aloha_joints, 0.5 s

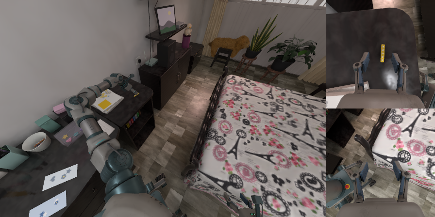R joints 42 40 -22 136 -117 90 3, 456 -123 795, 37 53 -76, 82 -57 0, 66. L joints 68 109 -72 73 -63 53 -25, 342 805 803, 45 13 -88, 27 -96 -1, 59. Torso joints 173. Base. Head 57 52. Camera 177 67 1462, 33 52 -79, 84 -54 0
[1.194, 1.905, -1.252, 1.272, -1.108, 0.916, -0.443, 0.61, 0.725, 0.690, -0.385, 2.371, -2.043, 1.567, 0.056, 0.69, 0.173, 0.000, 0.000, 0.000, 1.003, 0.902]

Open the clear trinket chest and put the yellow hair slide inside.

[1.189, 1.867, -1.305, 1.264, -1.085, 0.855, -0.468, 0.47, 0.726, 0.690, -0.385, 2.371, -2.043, 1.567, 0.056, 0.69, 0.173, 0.000, 0.000, 0.000, 1.003, 0.902]
